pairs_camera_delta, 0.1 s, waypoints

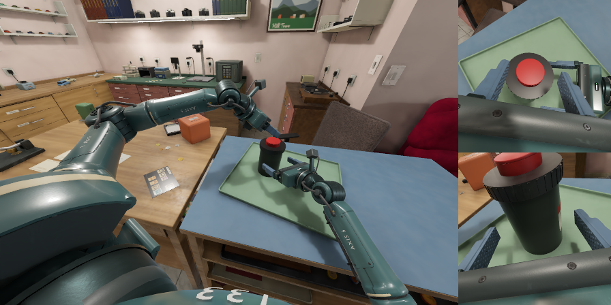R 189 43 591, -35 -31 88, 93 -21 30, 106. L 144 -85 541, 71 34 62, 35 58 -73, 70. Base. Camera 1323, 0 -81 -58

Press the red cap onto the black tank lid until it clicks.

R: position x=+16 y=+2 z=-48 rotation rx=+0.1 ry=-0.5 rz=-0.1 | L: position x=-30 y=-21 z=-32 rotation rx=-0.1 ry=-0.1 rz=+0.2 | base forward=+0 left=+0 turn_left=+0.0
